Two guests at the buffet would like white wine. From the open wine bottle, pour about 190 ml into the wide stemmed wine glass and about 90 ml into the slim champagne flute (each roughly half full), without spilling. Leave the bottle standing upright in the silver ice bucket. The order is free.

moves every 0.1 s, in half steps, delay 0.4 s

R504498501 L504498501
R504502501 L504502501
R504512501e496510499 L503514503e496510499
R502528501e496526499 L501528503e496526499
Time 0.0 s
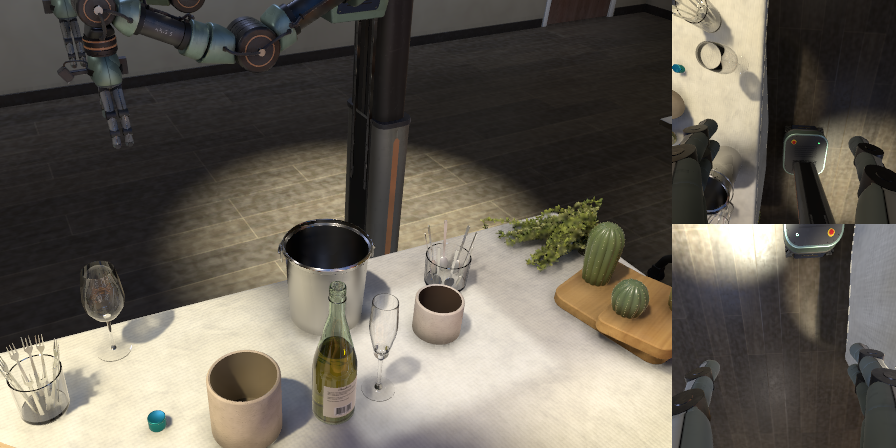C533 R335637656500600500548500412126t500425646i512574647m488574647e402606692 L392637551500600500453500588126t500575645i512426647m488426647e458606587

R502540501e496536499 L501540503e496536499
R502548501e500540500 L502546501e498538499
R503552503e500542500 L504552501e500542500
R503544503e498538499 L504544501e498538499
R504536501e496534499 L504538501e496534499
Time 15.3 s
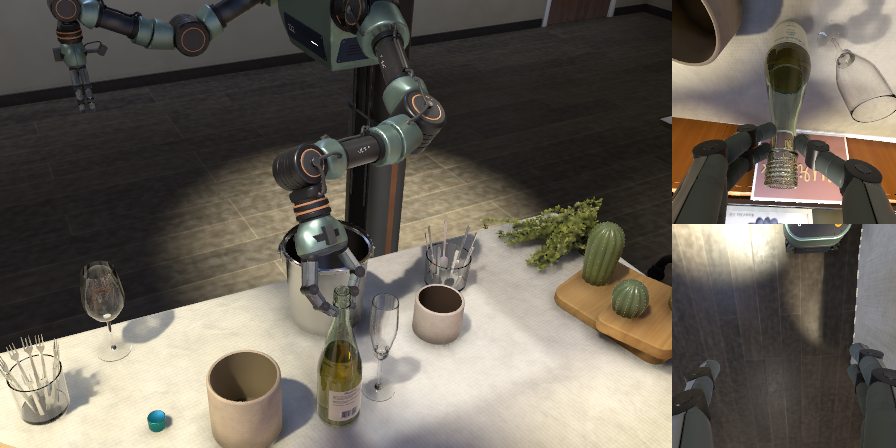C533 R336667656500600500548500412126t500425646i512574647m488574647e402635692 L505674462531582452584500554019t500518645i512484646m488481646e541631550

L501488503
L502478501
L501468503
L503458505
L501456509
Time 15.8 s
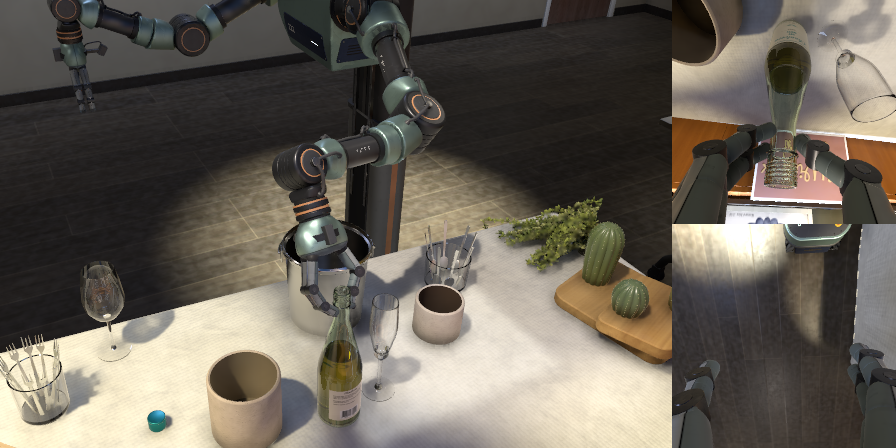C533 R336667656500600500548500412126t500425646i512574647m488574647e402635692 L505674462531582452584500554019t500518645i512484646m488481646e540631550

L501456511
L501466509
L502478507m500520492
L500488506
hold
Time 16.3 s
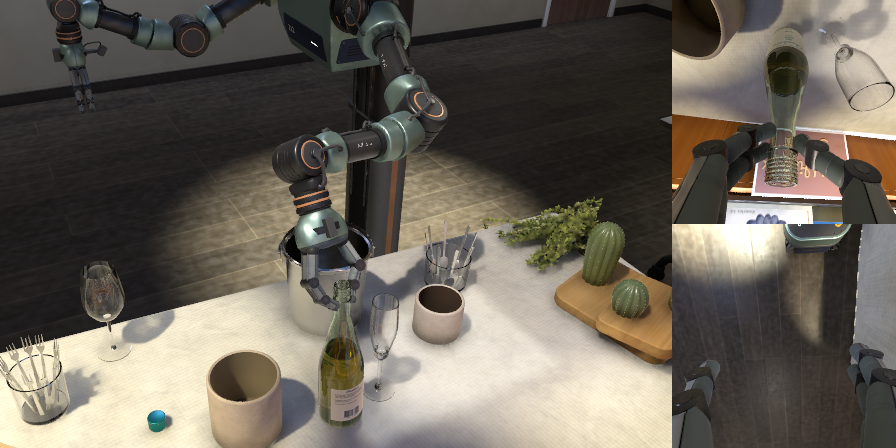C533 R336666655500600501548500412126t500425646i512574647m488574647e402635692 L505669462531582452584500554018t500518645i512484646m488481646e541628549

hold
hold
hold
L503486509
L503486511
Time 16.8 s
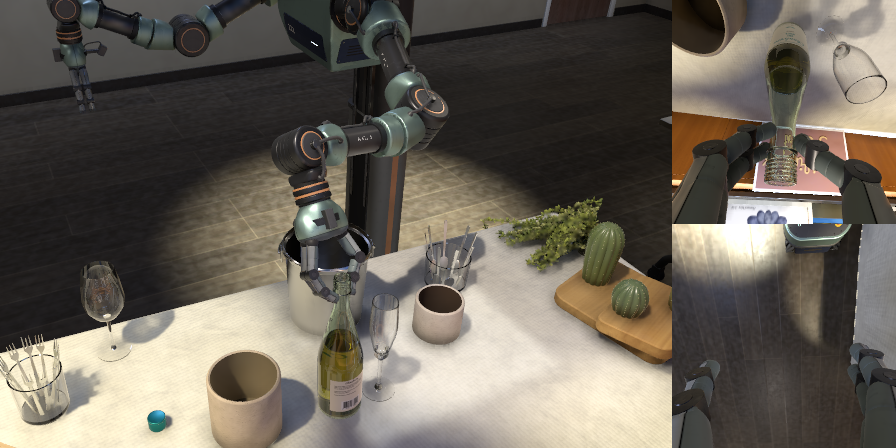C533 R336667655500600501548500412126t500425646i512574647m488574647e402635692 L505666462530582452584500554018t500518645i512485646m488481647e541627549

hold
L501488509
hold
hold
L497488516498502499500
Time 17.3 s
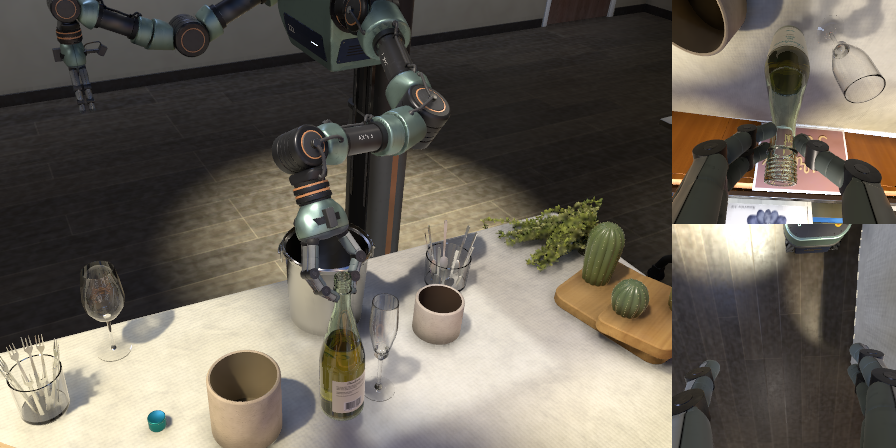C533 R336667655500600500548500412126t500425646i512574647m488574647e402635692 L505666462531582452584500554018t500518645i512485646m488481647e542626549

L490488526
L482488536498502499500
L475488545500504500500
L471488554500508500500
L464488560500510500500
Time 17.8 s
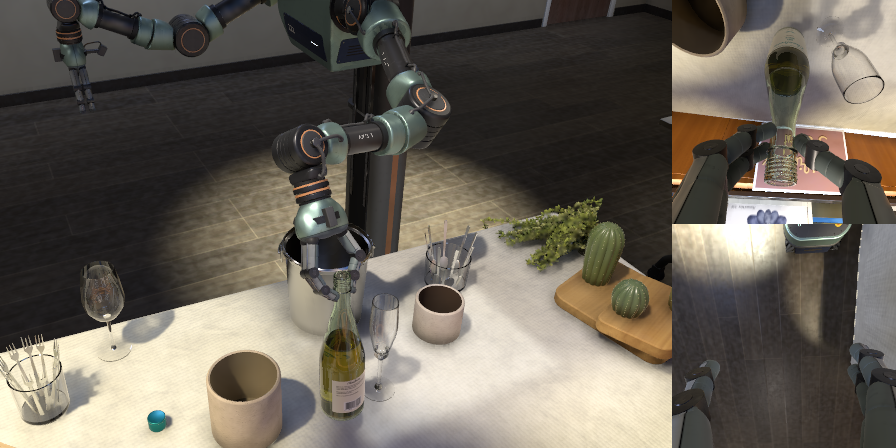C533 R336667655500600500548500412126t500425646i512574647m488574647e402635692 L505665462530582452584500554018t500518645i512485646m488481647e543626549

L456490566500516500500
L451490569498522499500
L447488567498528499500
L443488560500532500500
L443490549500534500500
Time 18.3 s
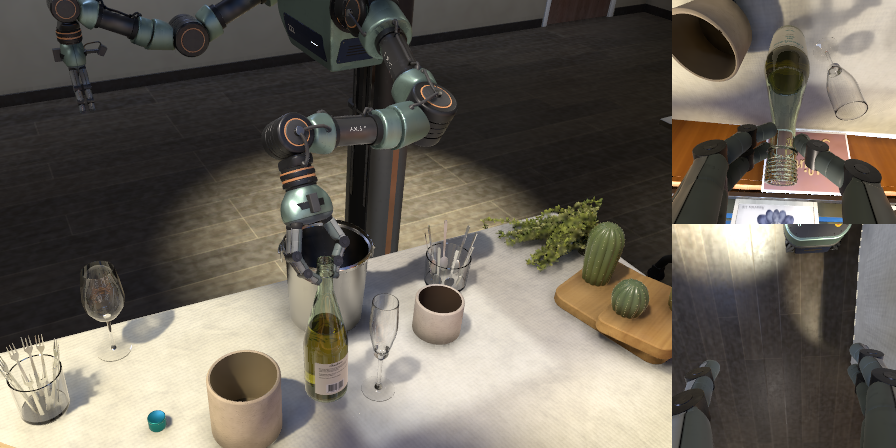C533 R336667656500600500548500412126t500425646i512574647m488574647e402635692 L497665474527582450588500548018t500518645i512485646m488481647e546625549

L441490540500532500500t500479490i500515494m500521490
L433490533500532500500
L428490528497532501500
L423488524497532501500
L420488521498530499500
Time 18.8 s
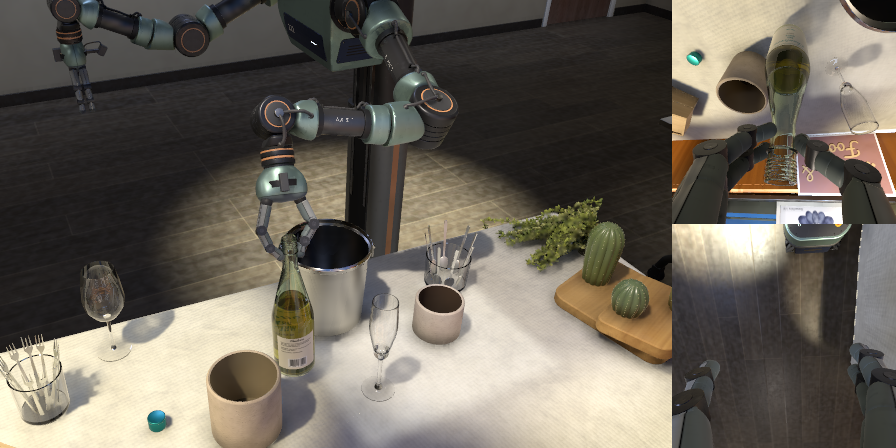C533 R336667656500600500548500412126t500425646i512574647m488574647e402635692 L481665488513582444597500523018t500518645i512485646m488481647e547628551

L420490515498526499500
L425494512498522499500
L438500510497518501500
L456508507499514502500
L474514504499510502500
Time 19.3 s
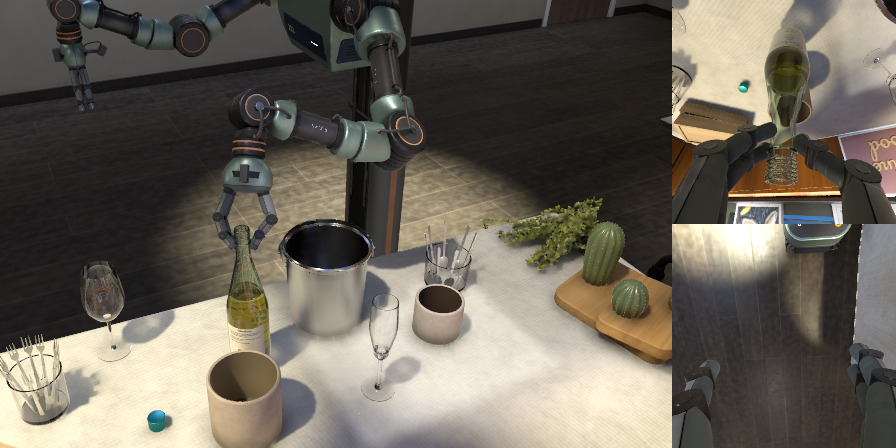C533 R336667655500600500548500412126t500425646i512574647m488574647e402635692 L459665494496582443600500493018t500518645i512485646m488481646e531645556

L486516504497506501500
L494512506
L498506508
L500498506
hold
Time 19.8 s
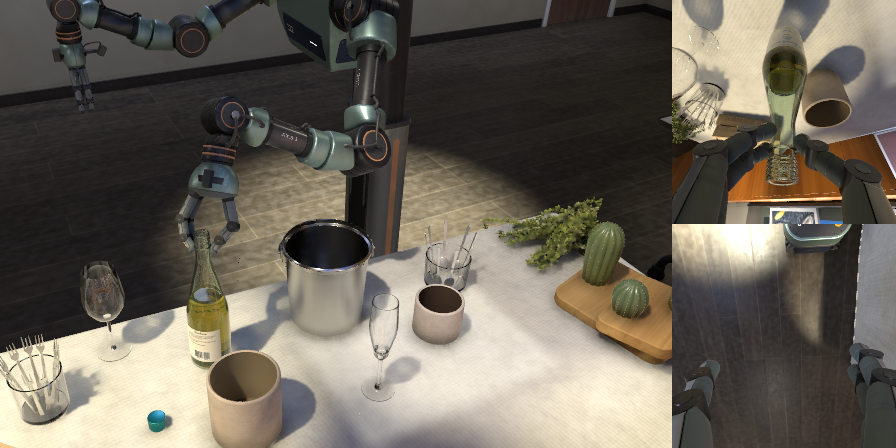C533 R335667656500600500548500412126t500425646i512574647m488574647e402635692 L443669494487582445597500478018t500518645i512485646m488481646e516652562

hold
hold
L501498504t500484493i500511496m500516493
Lt500494498i500504499m500506498
Lt500501500i500499500m500499500
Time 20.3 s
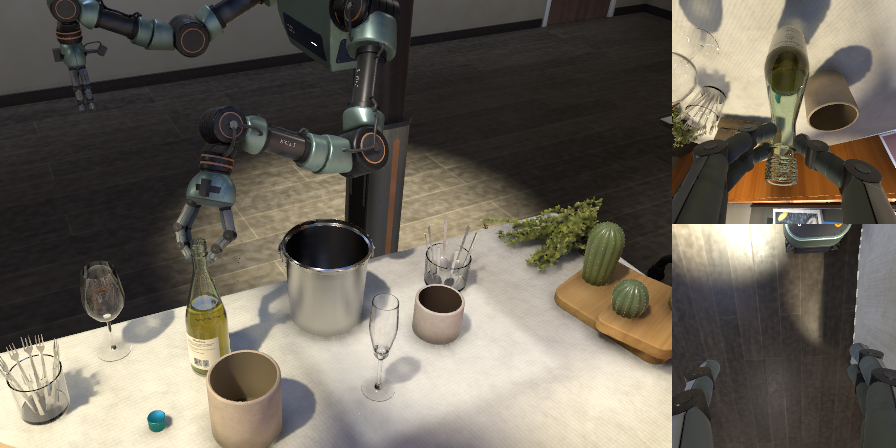C533 R336667656500600500548500412126t500425646i512574647m488574647e402635692 L442673494487582444597500477018t500518645i512485646m488481647e515654564

L503496505t500502500i500498500m500498500
Lt500503500i500496500m500497500
Lt500504500i500495500m500496500
Lt500512500i500486500m500489500
Lt500520500i500479501m500482500
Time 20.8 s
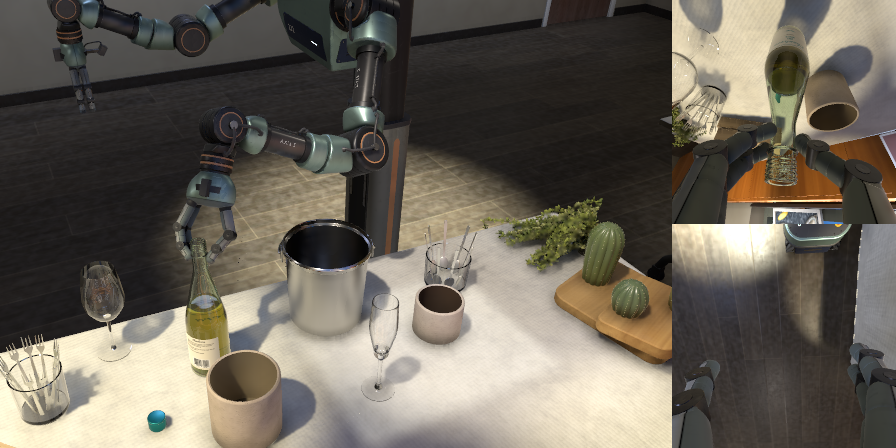C533 R336667656500600500548500412126t500425646i512574647m488574647e402635692 L442673494486582444597500477020t500519645i512485646m488480647e515654564

Lt500525500i500473501m500476500
Lt500527500i500472500m500473500
Lt500526500i500474500m500472500
Lt500517500i500479499m500480499
Lt500511500
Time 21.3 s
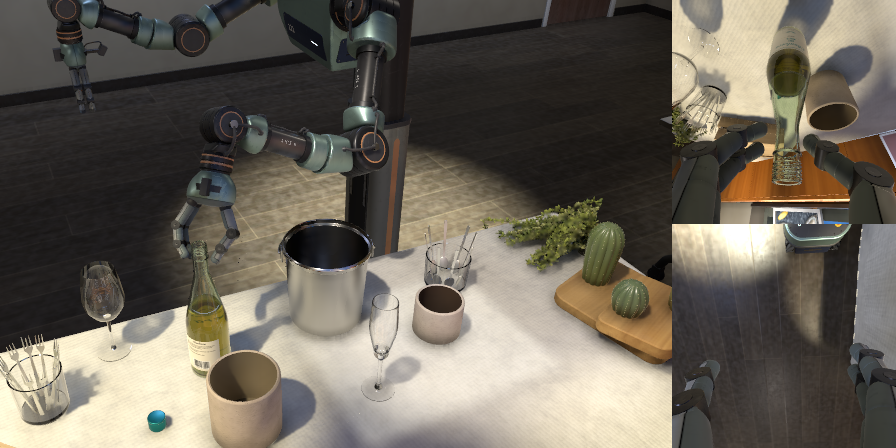C533 R336667656500600500548500412126t500425646i512574647m488574647e402635692 L442673495486582444597500477044t500531646i512472646m488470647e515654564

Lt500506499
hold
hold
Lt500501500
Lt500499500
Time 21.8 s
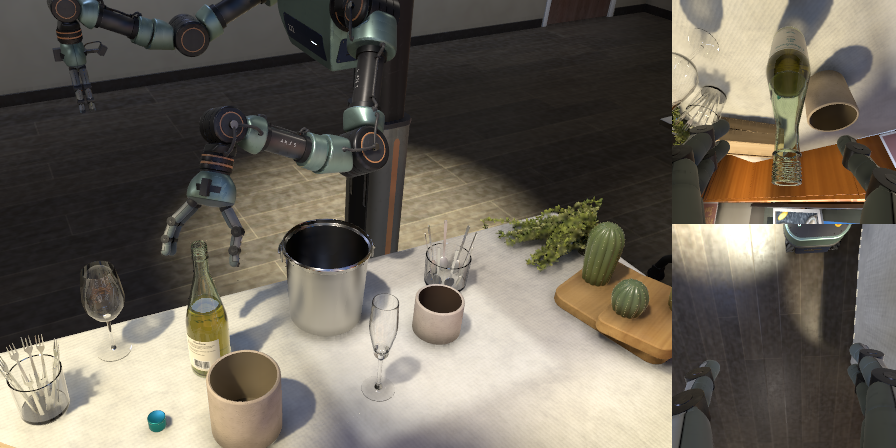C533 R336667656500600500548500412126t500425646i512574647m488574647e402635692 L442673495486582444597500477112t500565646i512436647m488435647e515654564

Lt500499500
hold
hold
hold
L501498503
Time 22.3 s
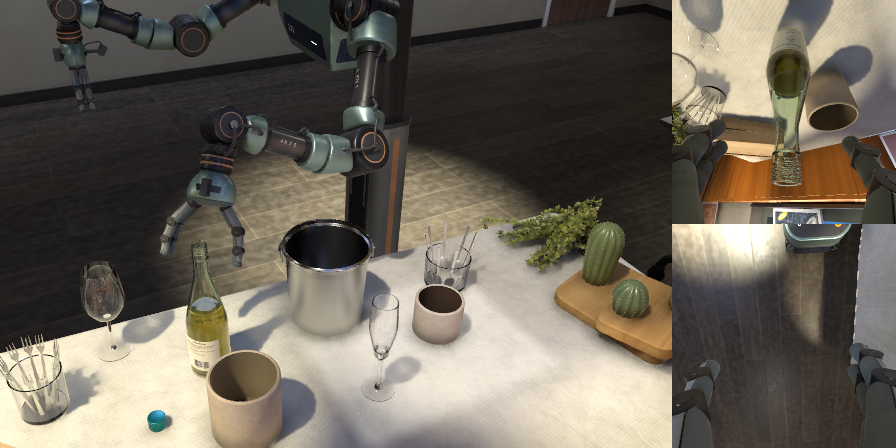C533 R336667656500600500548500412126t500425646i512574647m488574647e402635692 L442673495486582444597500477117t500568645i512434647m488434647e515654564

L501506504498500499500
L502514507496498501500
L503518511491494503500
L503522516486490504500
L503526516482488503500
L503530516480488502500
L502532515480488502500
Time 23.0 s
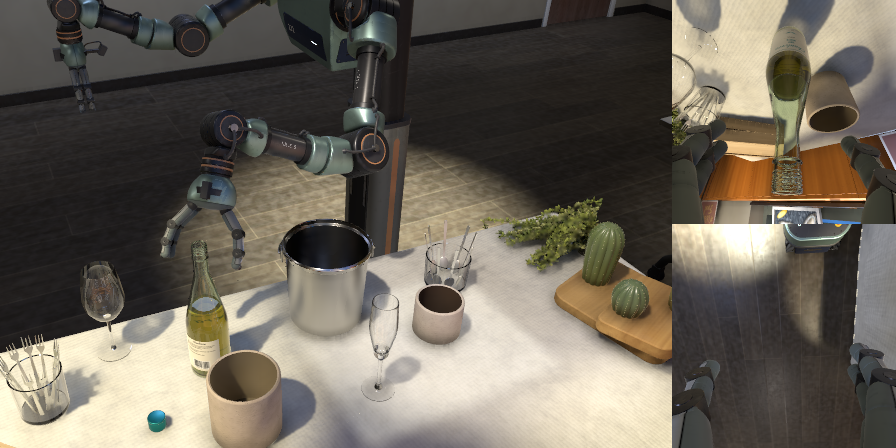C533 R336667656500600500548500412126t500425646i512574647m488574647e402635692 L442675495487580442598500478116t500567645i512434647m488434647e515655565

L500534513480488504500
L500536508480488502500
L500540506480486502500
L498540506480486502500
L498540506481488500500
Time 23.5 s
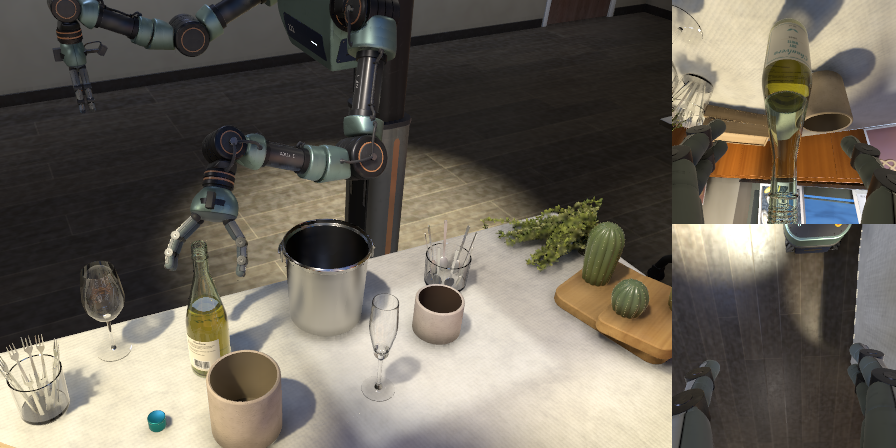C533 R336667656500600500548500412126t500425646i512574647m488574647e402635692 L443684498492569428599500489116t500567645i512434647m488434647e516664575

L499542504482488498500
L499544504482486498500
L499544504484486499500
L497542503485488500500
L497536503491490501500
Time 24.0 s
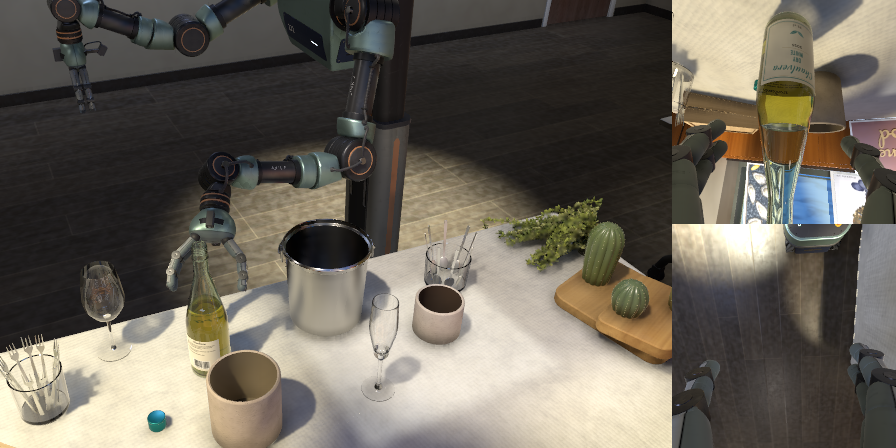C533 R336667656500600500548500412126t500425646i512574647m488574647e402635692 L442695499501555417600500501116t500567645i512434647m488434647e511670587

L499530504496492501500
L501522503
L502516501
L502506501
hold
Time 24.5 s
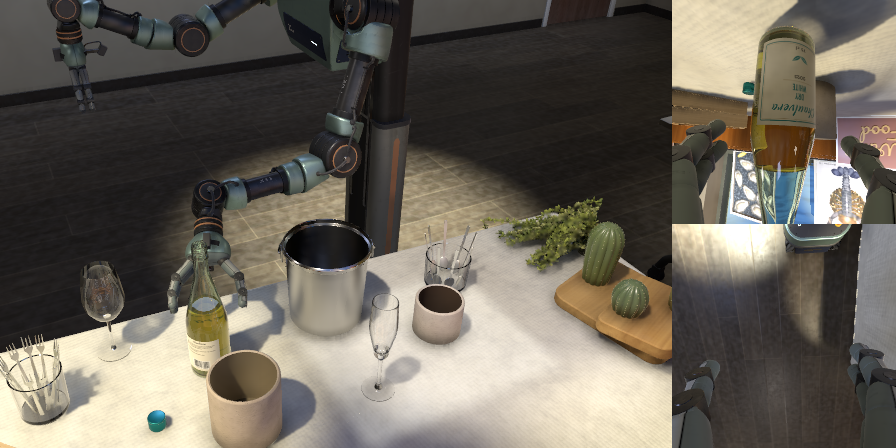C533 R335667656500600500548500412126t500425646i512574647m488574647e402635692 L441707499511544411599500513116t500567645i512434647m488434647e502671594

hold
hold
hold
L501498496
L501500496
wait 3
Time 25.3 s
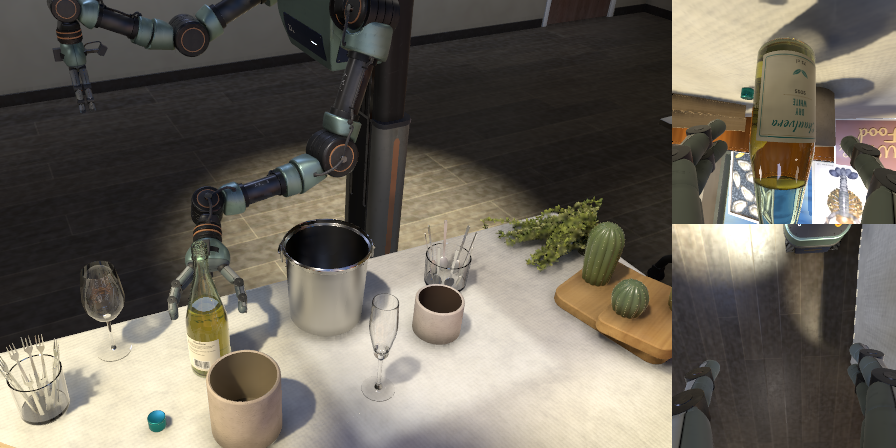C533 R336667656500600500548500412126t500425646i512574647m488574647e402635692 L441710500512544411599500514116t500567645i512434647m488434647e501671594

L503502490t500495500i500505500m500505500
L505508477
L506514462500498500500i500505500m500505500
L506518454t500497500i500505500m500505500
L507518452i500505500m500505500
L507516458t500498500i500505500m500505500
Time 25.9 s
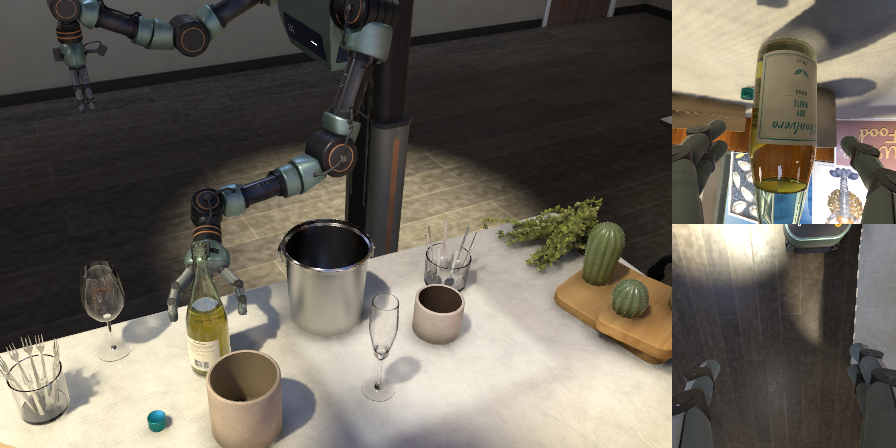C533 R336667656500600500548500412126t500425646i512574647m488574647e402635692 L441711498512544411599500514114t500566645i512435647m488435647e500670593

L505510470t500497500i500505500m500505500
L504504480t500497500i500505500m500505500
L503502490t500496500i500505500m500505500
Lt500496500i500505500m500505500
Lt500496500i500505500m500505500
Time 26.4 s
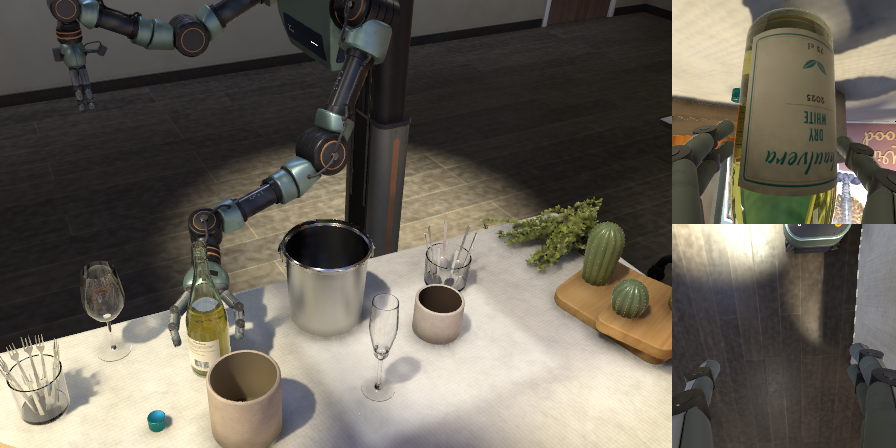C533 R335667656500600500548500412126t500425646i512574647m488574647e402635692 L443716486513544411599500515100t500560645i512443647m488443647e495665585

Lt500496500i500505500m500505500
Lt500496500i500505500m500505500
Lt500496500i500505500m500505500
Lt500496500i500505500m500505500
Lt500496500i500505500m500505500
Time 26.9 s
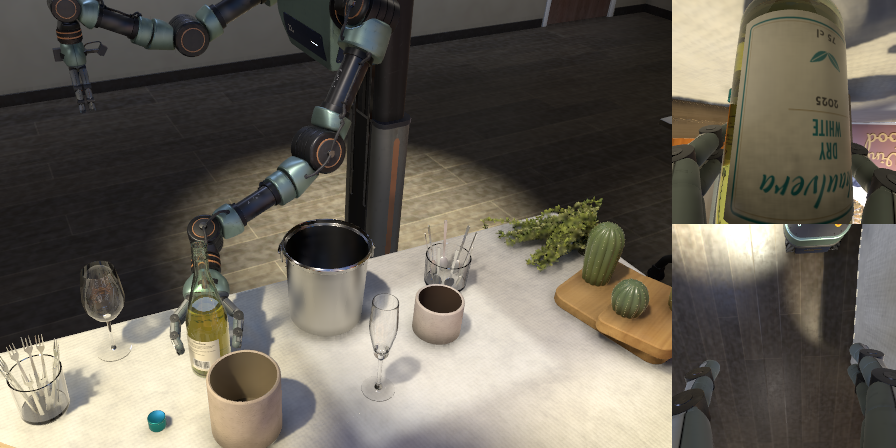C533 R336667656500600500548500412126t500425646i512574647m488574647e402635692 L443717483513544411599500515089t500555645i512450646m488450646e493663583

Lt500496500i500505500m500505500
Lt500496500i500505500m500505500
Lt500496500i500505500m500505500
Lt500496500i500505500m500505500
Lt500495500i500505500m500505500
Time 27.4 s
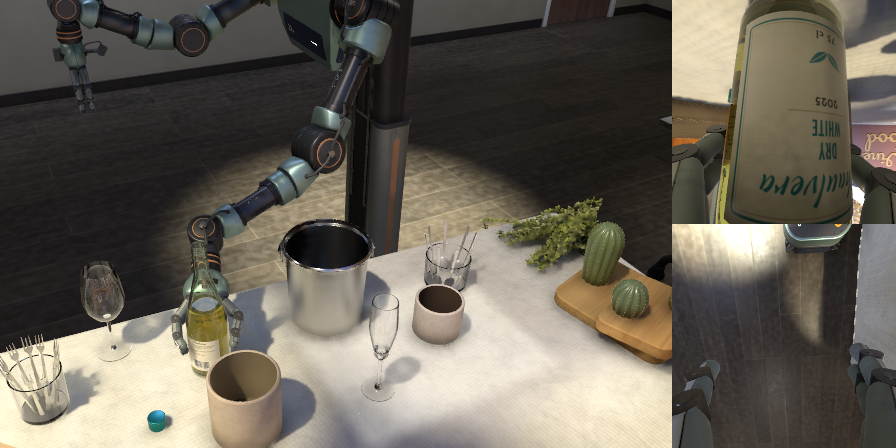C533 R336667656500600500548500412126t500425646i512574647m488574647e402635692 L443717483513544411599500515075t500549645i512457646m488457646e493663583

Lt500495500i500505500m500505500
Lt500495500i500505500m500505500
Lt500499500i500505500m500505500
Lt500501500i500499500m500505500
Li500499500m500505500
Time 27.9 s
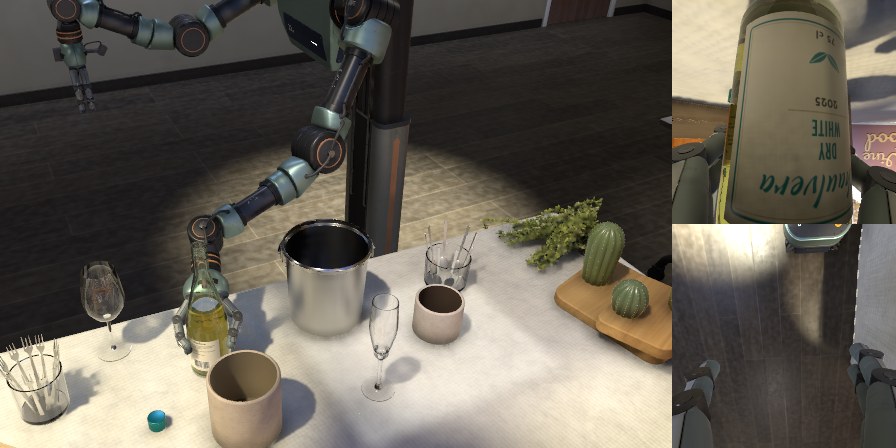C533 R336667656500600500548500412126t500425646i512574647m488574647e402635692 L443717483513544411599500515063t500544645i512464646m488464646e493663583

Lt500494500i500504500m500502500
Lt500483498i500512498m500507498
Lt500475495i500518496m500513496
Lt500475494i500519495m500515496
Lt500475494i500522494m500514497
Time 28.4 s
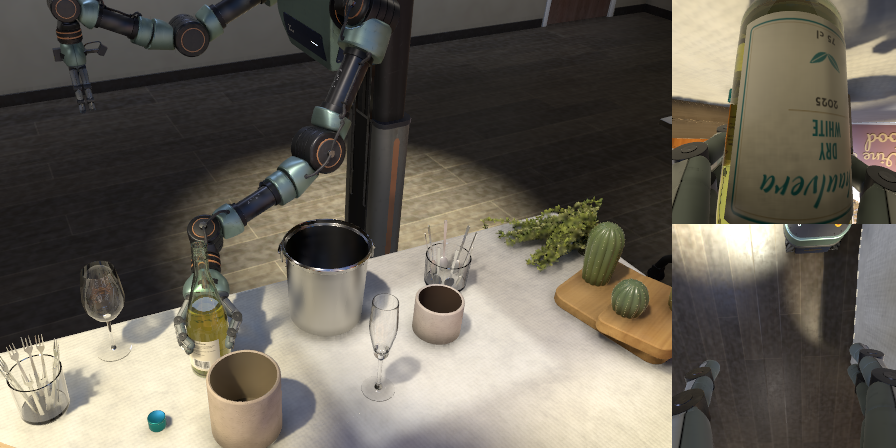C533 R335667656500600500548500412126t500425646i512574647m488574647e402635692 L443717483513544411599500515056t500542645i512466647m488471647e493663583

Lt500477494i500522494m500511498
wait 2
L499488502
L499478502
L499464502
L501452503
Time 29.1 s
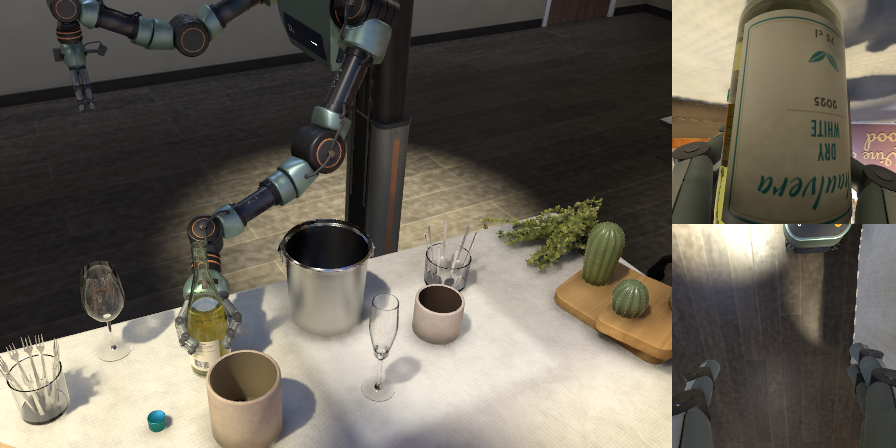C533 R336667656500600500548500412126t500425646i512574647m488574647e402635692 L443717483514544411599500515045t500535644i512469646m488477644e493663583

L501454503i500515496
L503462505
L501474504
hold
hold
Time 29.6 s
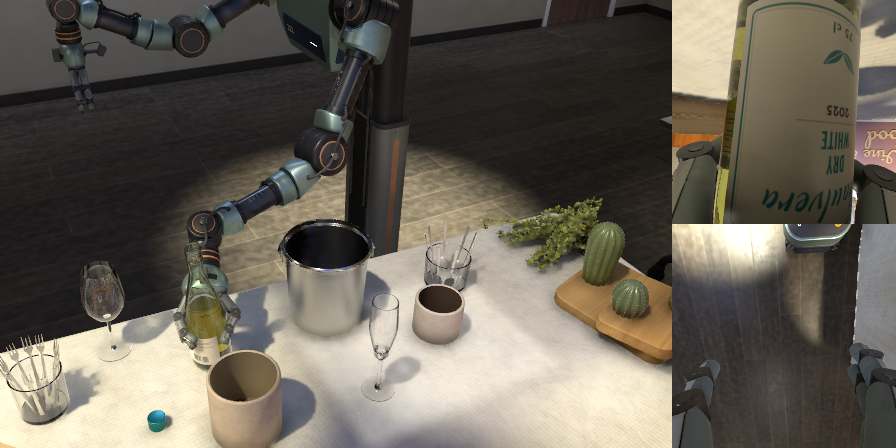C533 R335667655500600501548500412126t500425646i512574647m488574647e402635692 L443713483513544411599500515042t500535644i512474645m488478644e495664584

hold
hold
hold
L500490506
L500488508
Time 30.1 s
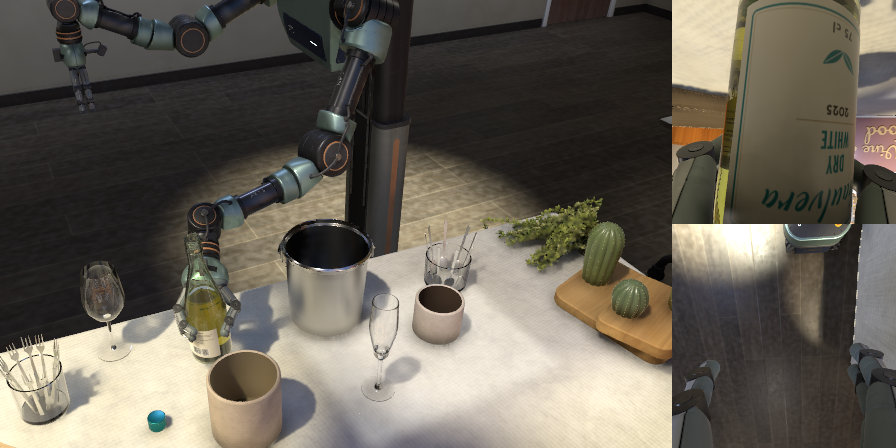C533 R335667655500600500548500412126t500425646i512574647m488574647e402635692 L443709483513543411599500515042t500535644i512474646m488478644e497665583

hold
hold
hold
L500490506503502497500
L500490506503504490500
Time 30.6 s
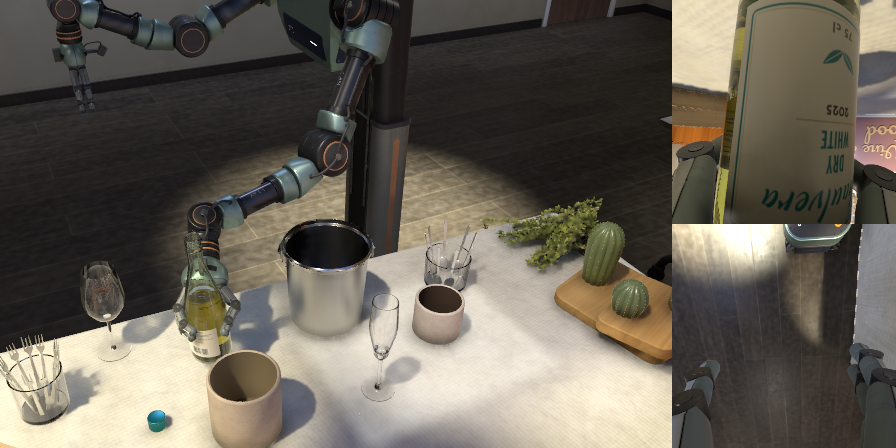C533 R336667656500600500548500412126t500425646i512574647m488574647e402635692 L443709483513543411599500515042t500535644i512474646m488478644e497665584

L500488506503504484500
L500486506502504480500m500509500
L500484508501506475500
L501484511501506471500
L501484511501508469500m500511498
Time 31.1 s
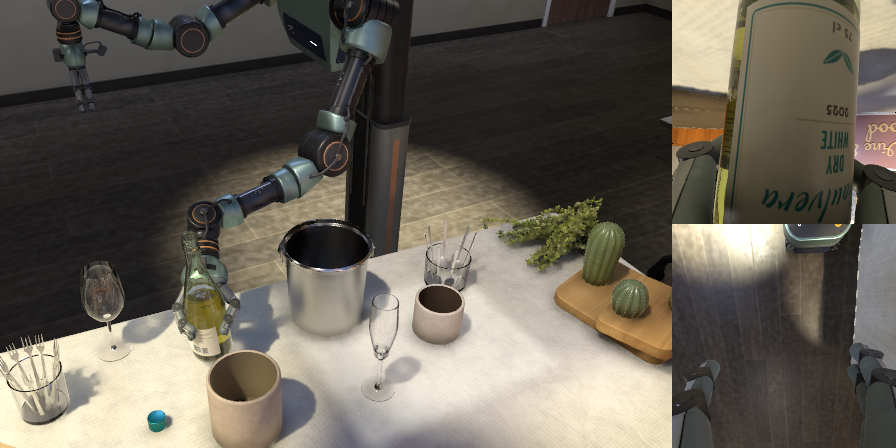C533 R336667656500600500548500412126t500425646i512574647m488574647e402635692 L443709483513543411599497513042t500535644i512474646m488477644e497665584

L500482508501508469500
L500482508501508469500
L500482508501508469500
L499482510499506468500
L499480510499506470500
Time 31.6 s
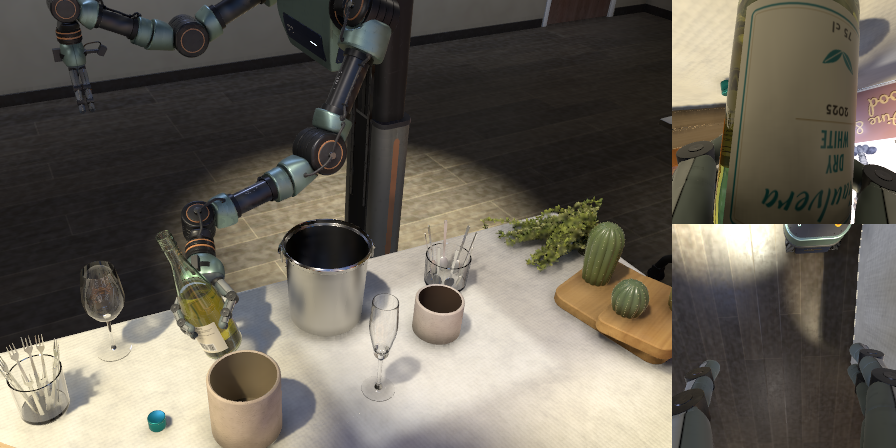C533 R335667656500600500548500412126t500425646i512574647m488574647e402635692 L443707484519539410596472508043t500535644i512473646m488476645e494664585

L501480511499508470500
L501480509499508468500
L501480509499508468500
L500478508499508470500
L500480508499508470500
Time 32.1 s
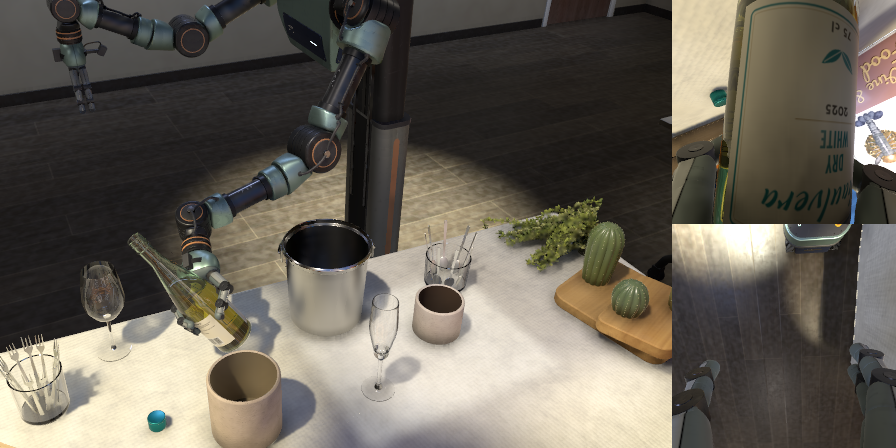C533 R335667656500600500548500412126t500425646i512574647m488574647e402635692 L442704485523531408583445502042t500534644i512473646m488477645e491663586

L500480508499508470500
L501482509498506472500
L501482509498506474500
L501482509498504479500
L500484508498504485500
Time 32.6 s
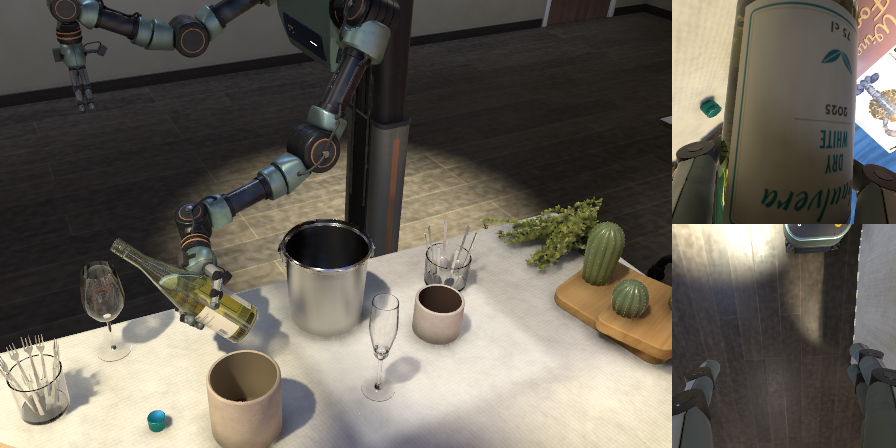C533 R335667656500600500548500412126t500425646i512574647m488574647e402635692 L442701486524522405564423498042t500534644i512473646m488477645e490664587

L500486506500504487500
L501488504500502492500
L501488503501500496500
hold
hold
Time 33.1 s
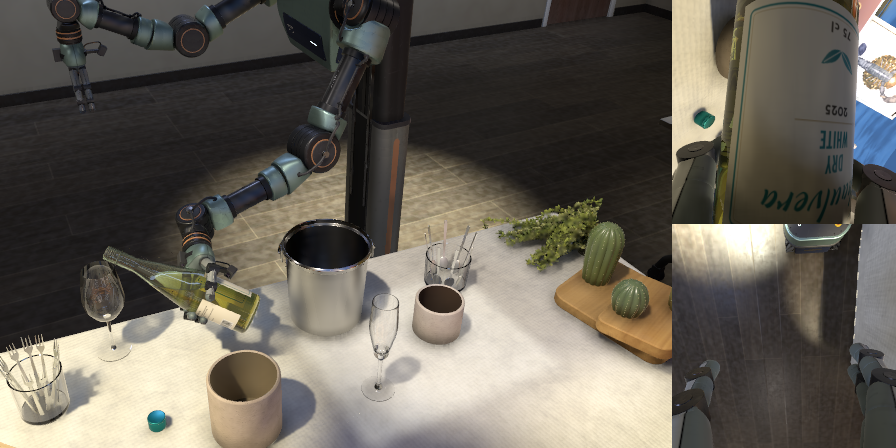C533 R335667656500600500548500412126t500425646i512574647m488574647e402635692 L442698487523514404545411498042t500534644i512473646m488477645e490665588

L503488505503500499500
L503484505502500494500
L503484505500500492500
L503482505500500492500
L505480506501500490500
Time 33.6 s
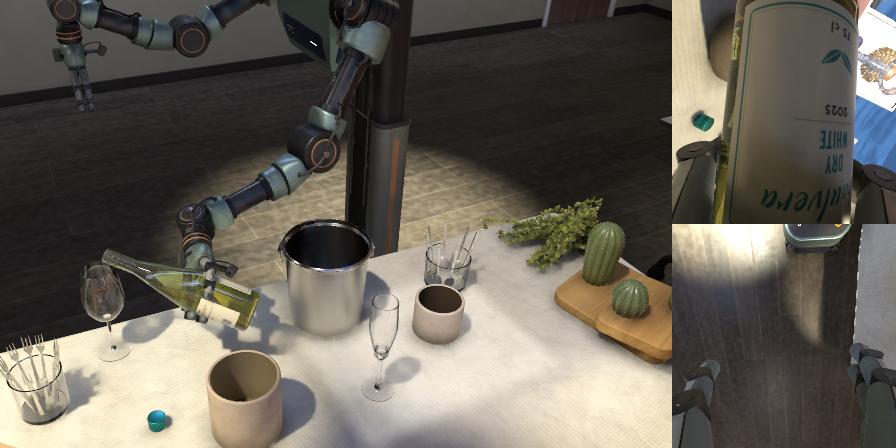C533 R335667656500600500548500412126t500425646i512574647m488574647e402635692 L442698487523512403541409498042t500534644i512473646m488476645e490665588

L505476504502500486500
L505474504501500484500
L507472504501500484500
L507472504500500485500
L505470504500500485500
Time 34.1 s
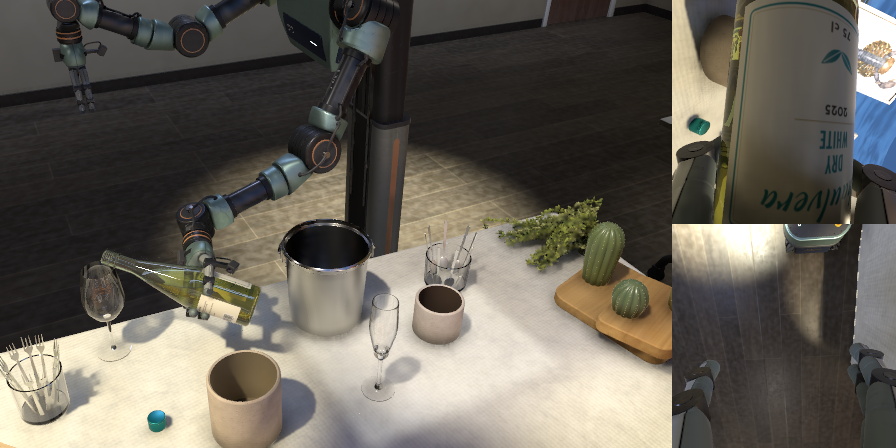C533 R335667656500600500548500412126t500425646i512574647m488574647e402635692 L442696487523510403535406498042t500534644i512473646m488476645e491665589

L503472505500500485500
L501474504499500489500i500516495m500511499
L501478504500500492500
L501480503502500494500
L501484503
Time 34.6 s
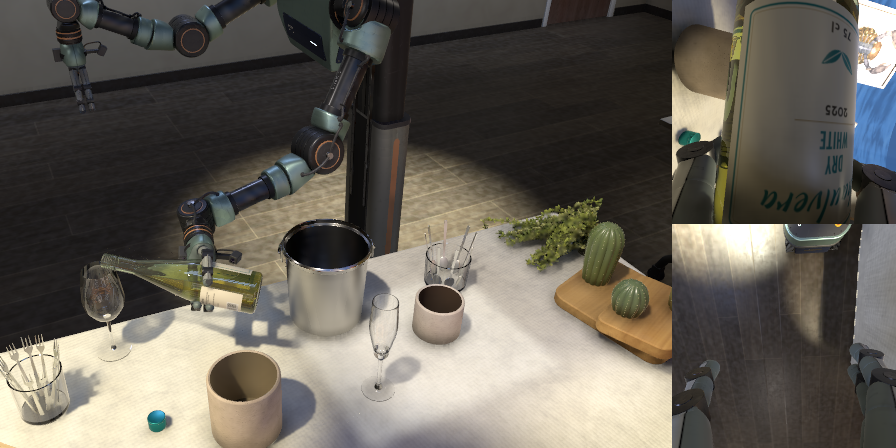C533 R335667656500600500548500412126t500425646i512574647m488574647e402635692 L444690487525506403519402499042t500534644i512473646m488476645e493666589

L503488505503500499500
L503488505
hold
L501490504
L501490504503500499500
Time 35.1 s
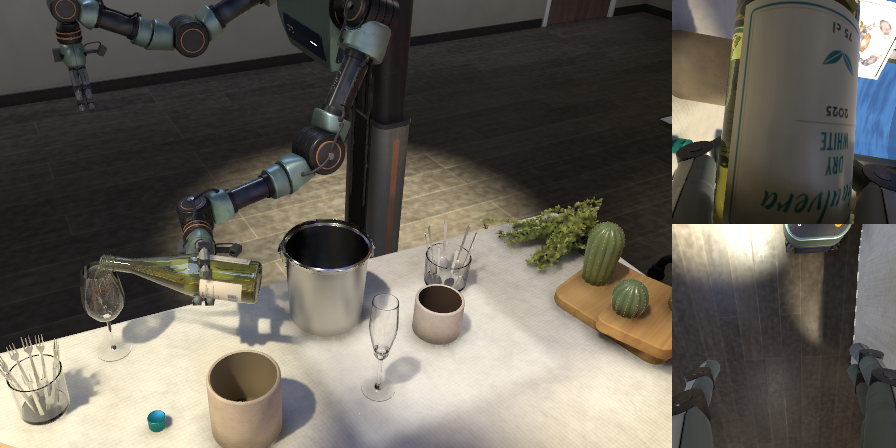C533 R335667656500600500548500412126t500425646i512574647m488574647e402635692 L444687487525503403512401500042t500534644i512473646m488476645e493666589

hold
L501488504
hold
L501490504501500498500
hold
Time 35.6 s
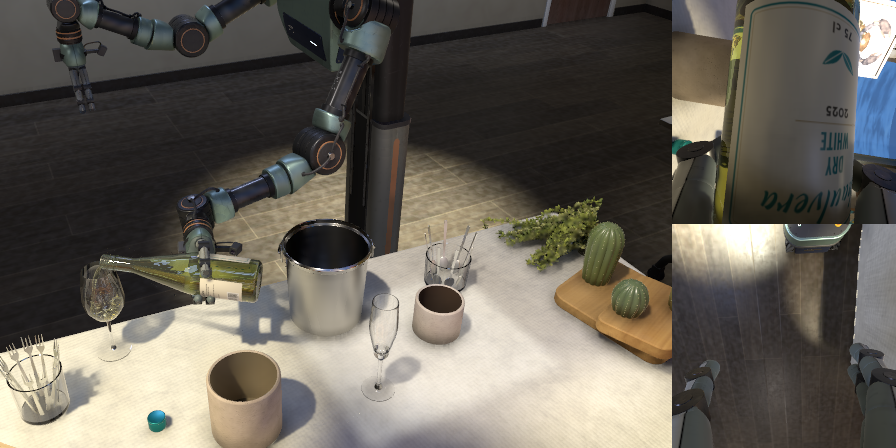C533 R335667656500600500548500412126t500425646i512574647m488574647e402635692 L444686487525503403511401500042t500534644i512473646m488476645e493666589

L501490504
hold
L503490505
L503490505503500499500
hold
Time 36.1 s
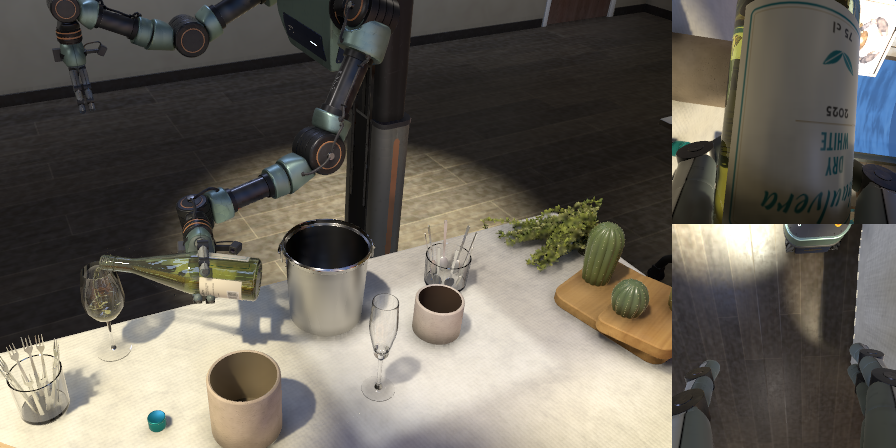C533 R335667656500600500548500412126t500425646i512574647m488574647e402635692 L444685487525502403509400500042t500534644i512473646m488476645e493666589

L501490504
hold
L501488504
L501488504503500499500
hold
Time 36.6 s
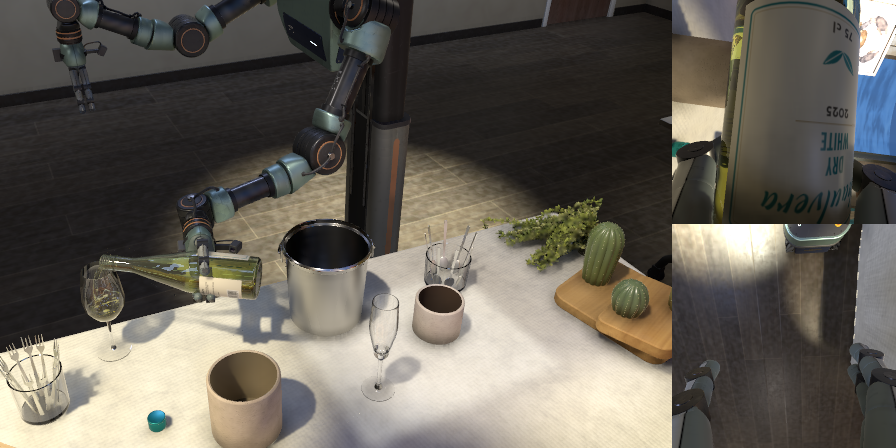C533 R335667656500600500548500412126t500425646i512574647m488574647e402635692 L444685487525502403508400500042t500534644i512473646m488476645e493666589

hold
hold
L501490503500500500500
hold
L503490505503500499500
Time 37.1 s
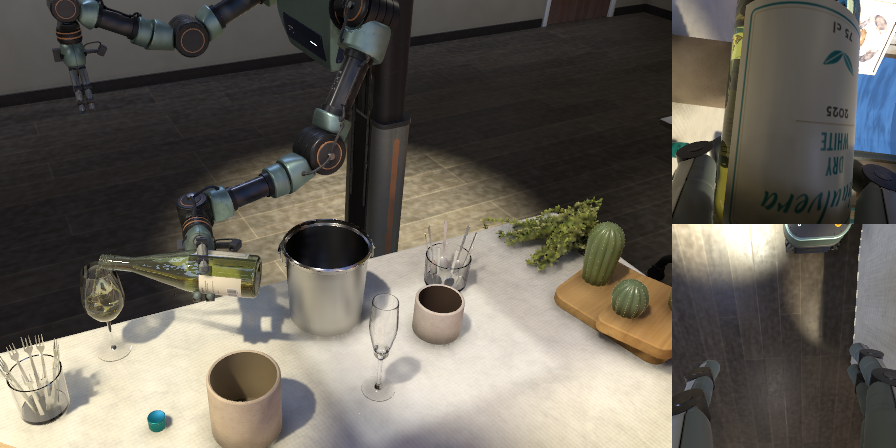C533 R335667656500600500548500412126t500425646i512574647m488574647e402635692 L444684487525502403507400500042t500534644i512473646m488476645e493666589

L503490505
hold
L501490504
hold
L501490504
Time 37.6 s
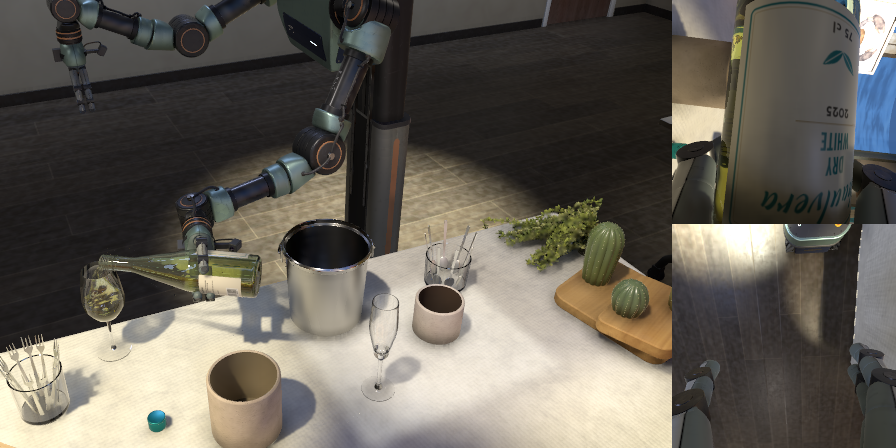C533 R335667656500600500548500412126t500425646i512574647m488574647e402635692 L444684487525501403506400500042t500534644i512473646m488476645e494666589

L501490504501500498500
hold
hold
L503490503
L503492503
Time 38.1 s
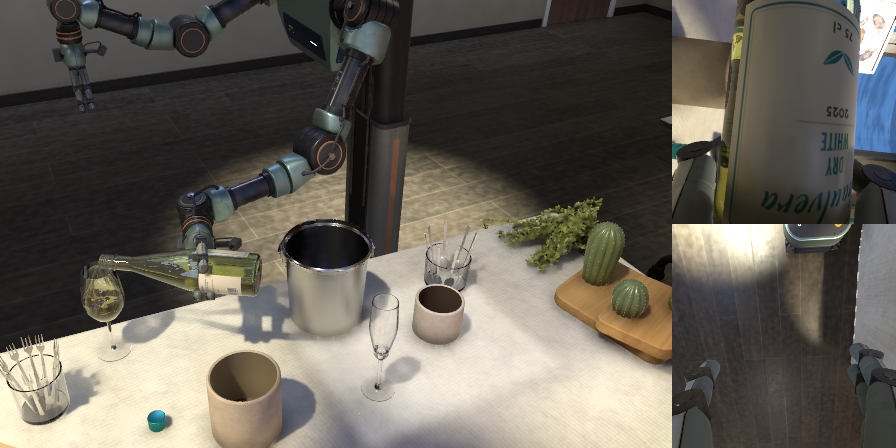C533 R335667656500600500548500412126t500425646i512574647m488574647e402635692 L444683487525501403506400500042t500534644i512473646m488476645e494666589

L503504503504500508500
L501518504503500516500
L498530506504500526500
L496538505506500533500
L492536504506500535500
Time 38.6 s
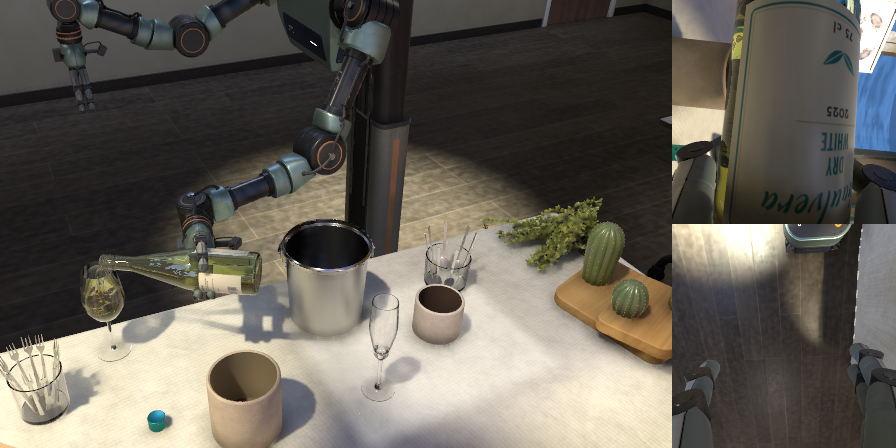C533 R335667656500600500548500412126t500425646i512574647m488574647e402635692 L444683487525500403505400501042t500534644i512473646m488476645e494666589

L490532505504500535500
L494516505504500522500
hold
hold
hold
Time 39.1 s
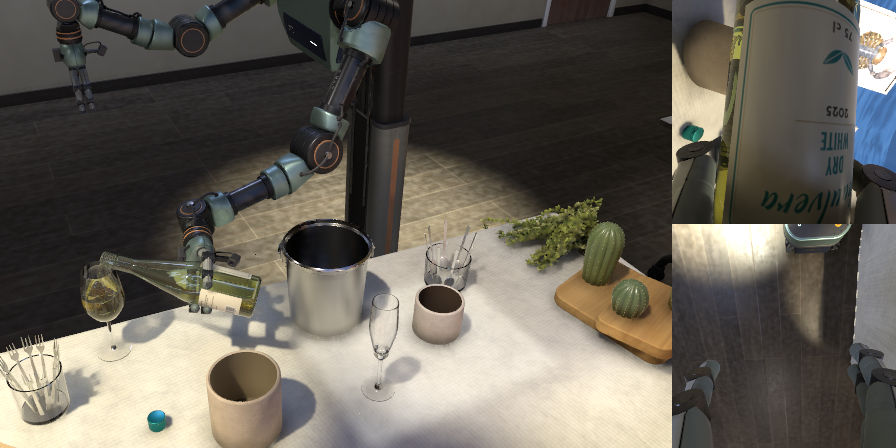C533 R335667656500600500548500412126t500425646i512574647m488574647e402635692 L443694487524509403530405498042t500534644i512473645m488476645e491665589

hold
hold
hold
L501492504
hold
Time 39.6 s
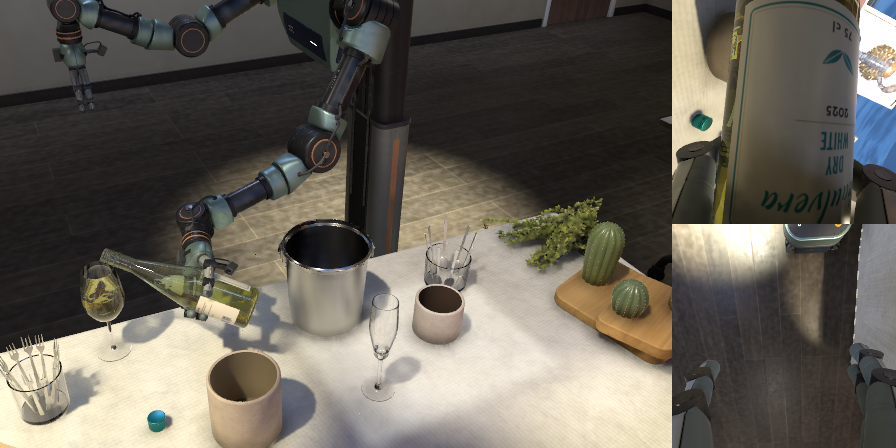C533 R335667656500600500548500412126t500425646i512574647m488574647e402635692 L442697487523512403539408498042t500534644i512473645m488476645e491665589

hold
hold
hold
hold
hold
